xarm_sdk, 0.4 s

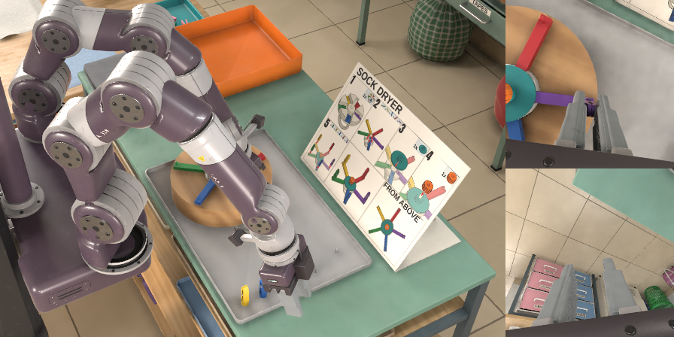R 296 -435 1150, 20 -21 -96, 78 63 3, 33. L 453 3 980, 37 9 -92, 25 -97 0, 14. Base. Camera -159 -1072 2247, 35 62 -71, 87 -49 1
right.set_servo_cartesian([296.1, -434.5, 1150.3, 178.5, 16.5, 128.3])
right.set_gripper_position(296)
left.set_servo_cartesian([452.7, 3.4, 979.9, 179.7, -22.7, 14.4])
left.set_gripper_position(130)
base.move(0.0, 0.0, 0.0)

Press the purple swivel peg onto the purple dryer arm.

right.set_servo_cartesian([297.0, -434.7, 1150.3, 178.5, 16.5, 128.4])
left.set_servo_cartesian([449.9, 2.9, 980.2, 179.8, -22.1, 14.5])
left.set_gripper_position(0)
base.move(-0.1, -0.1, 0.0)
